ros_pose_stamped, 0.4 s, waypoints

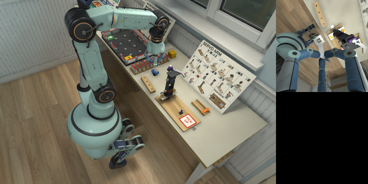R 262 1 1063, 0 0 -100, 57 -82 0, 11, tips 0 -14 132, 13 7 133, -11 6 132. Base. Camera -166 -684 1734, 29 59 -75, 91 -42 2
pose: {position: {x: 0.2617, y: 0.0014, z: 1.0627}, orientation: {x: -0.955, y: -0.296, z: 0.001, w: 0.002}}
gripper: {position: 0.0113}
thumb: {thumb_x: 0.0000, thumb_y: -0.0137, thumb_z: 0.1323}
index: {index_x: 0.0130, index_y: 0.0072, index_z: 0.1326}
middle: {middle_x: -0.0106, middle_y: 0.0062, middle_z: 0.1323}
base: {forward: 0.0000, left: 0.0000, turn_left: 0.000}

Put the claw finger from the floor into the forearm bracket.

pose: {position: {x: 0.2620, y: 0.0010, z: 1.0623}, orientation: {x: -0.955, y: -0.296, z: 0.001, w: 0.002}}
gripper: {position: 0.0000}
thumb: {thumb_x: 0.0000, thumb_y: -0.0117, thumb_z: 0.1312}
index: {index_x: 0.0069, index_y: 0.0032, index_z: 0.1279}
middle: {middle_x: -0.0067, middle_y: 0.0070, middle_z: 0.1303}
base: {forward: 0.0368, left: -0.0433, turn_left: 0.000}
